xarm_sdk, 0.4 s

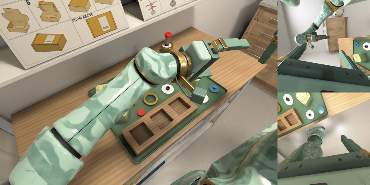R 324 -254 335, 0 0 -100, 0 -100 0, 110. L 335 10 406, -12 -97 -19, 31 15 -94, 110. Base. Camera 164 323 662, 56 -25 -79, -45 -89 -4
right.set_servo_cartesian([324.0, -254.3, 335.0, -180.0, 0.1, 0.0])
right.set_gripper_position(850)
left.set_servo_cartesian([335.2, 10.1, 406.1, -101.5, 16.8, 169.6])
left.set_gripper_position(850)
base.move(0.0, 0.0, 0.0)

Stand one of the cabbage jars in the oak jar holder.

right.set_servo_cartesian([324.1, -254.4, 334.9, -180.0, 0.1, 0.0])
left.set_servo_cartesian([315.0, 72.0, 328.2, -138.5, 40.7, 126.8])
